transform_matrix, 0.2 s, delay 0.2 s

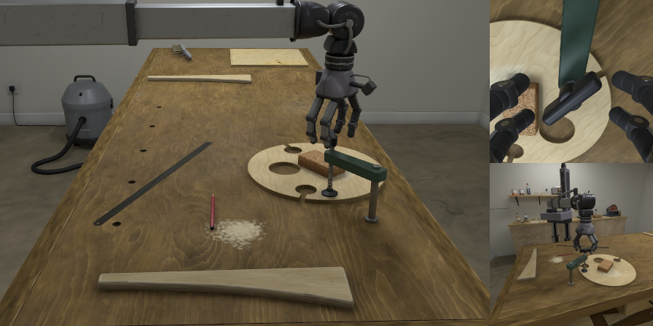R 720 786 157, 0 0 -100, -3 -100 0, 70, tips 18 -43 147, 18 43 147, -18 43 147, -18 -44 147. Camera 1294 -128 559, -62 67 -41, 73 68 1
matrix: 1.000 -0.031 -0.003 0.720 -0.031 -1.000 0.000 0.786 -0.003 0.000 -1.000 0.157; gripper: 0.070; thumb: 0.018 -0.043 0.147; index: 0.018 0.043 0.147; middle: -0.018 0.043 0.147; ring: -0.018 -0.044 0.147

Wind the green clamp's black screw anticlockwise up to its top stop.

matrix: 0.851 -0.525 0.000 0.720 -0.525 -0.851 0.001 0.786 -0.001 -0.001 -1.000 0.157; gripper: 0.037; thumb: 0.018 -0.024 0.147; index: 0.018 0.025 0.147; middle: -0.018 0.025 0.147; ring: -0.018 -0.026 0.147
